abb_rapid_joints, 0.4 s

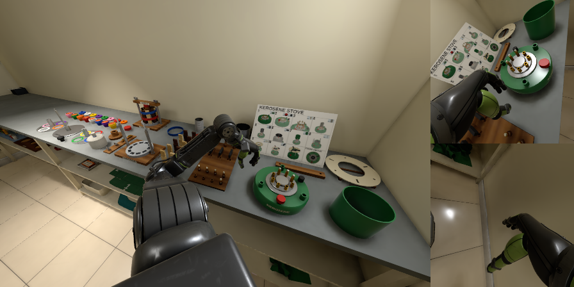R joints -24 13 -1 74 1 -19 0, 224 -325 511, -10 -20 -97, 99 7 -12, 96, tips 15 -12 123, 21 106 124, 4 106 125, -13 107 122, -28 104 102. L joints -11 55 40 125 64 -91 9, 361 438 1017, 1 -2 -100, -100 1 -1, 34, tips 15 -23 124, 24 -71 126, 6 -72 125, -10 -40 66, -21 -39 59. Torso joints 451. Base. Head 66 35. Camera 56 82 1437, 33 75 -57, 92 -40 0
T_ROB_R: MoveAbsJ [-24.4,12.9,-0.7,74.1,0.6,-19.0,0.1], vmax, fine, tool0;
T_ROB_R: g_MoveTo 96.0;
T_ROB_R: Set_thumb [15.0,-12.1,123.1];
T_ROB_R: Set_index [21.1,105.7,124.2];
T_ROB_R: Set_middle [4.0,106.4,125.3];
T_ROB_R: Set_ring [-12.5,106.7,121.6];
T_ROB_R: Set_little [-28.2,104.4,102.2];
T_ROB_L: MoveAbsJ [-11.5,54.6,39.7,124.5,64.4,-90.8,9.2], vmax, fine, tool0;
T_ROB_L: g_MoveTo 33.8;
T_ROB_L: Set_thumb [14.9,-22.6,124.2];
T_ROB_L: Set_index [23.8,-71.4,125.6];
T_ROB_L: Set_middle [6.0,-71.5,125.2];
T_ROB_L: Set_ring [-9.9,-40.3,66.3];
T_ROB_L: Set_little [-21.0,-39.5,59.3];
Set_torso [450.6];
Set_base [0.0,0.0,0.0];
Set_head [66.3,34.9];

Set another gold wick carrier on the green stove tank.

T_ROB_R: MoveAbsJ [-24.5,12.9,-0.6,74.2,0.5,-19.1,0.1], vmax, fine, tool0;
T_ROB_R: Set_thumb [14.9,-12.0,123.1];
T_ROB_R: Set_index [21.1,105.6,124.3];
T_ROB_R: Set_ring [-12.6,106.7,121.6];
T_ROB_L: MoveAbsJ [-24.5,39.7,56.8,125.7,64.6,-91.7,-8.6], vmax, fine, tool0;
T_ROB_L: Set_thumb [14.9,-22.7,124.2];
T_ROB_L: Set_middle [6.0,-71.9,125.2];
T_ROB_L: Set_little [-20.7,-39.5,59.5];
